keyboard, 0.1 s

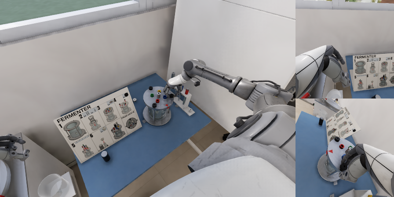R 157 653 613, 2 100 1, -100 2 4, 31, tips 15 27 134, 26 74 136, 7 74 135, -11 43 71. L -439 495 209, 39 82 41, 72 0 -70, 18, tips 16 -27 122, 18 -75 123, 7 -47 80, -11 -43 71. Base. Head -34 48. Camera 1618, 0 75 67, 100 0 0

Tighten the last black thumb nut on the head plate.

R> q11 x9 index 0 -2 0 middle 0 -1 0 L> x1
